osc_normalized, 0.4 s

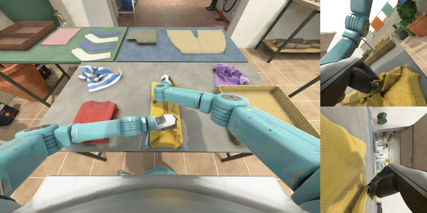R 660 -76 831, 41 -60 -69, 91 30 28, 0, tips 15 40 125, 22 51 126, 5 51 125. L 359 -64 840, 17 -40 -90, -35 83 -44, 0, tips 15 -36 125, 21 -51 126, 3 -48 125. Base. Head 0 56. Camera 147 0 1331, 56 0 -83, 0 -100 0

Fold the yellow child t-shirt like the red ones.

[0.000, 0.000, 0.000, -0.014, 0.001, 0.001, 0.08, -0.018, -0.286, 0.069, 0.007, 0.228, 0.032, -0.003, 0.168, 0.019, 0.000, 0.000, 0.000, 0.000, 0.000, 0.000, 0.08, -0.019, 0.270, 0.066, 0.007, -0.232, 0.041, 0.000, -0.171, 0.020, 0.000, 0.000, 0.000, 0.000, 0.000]
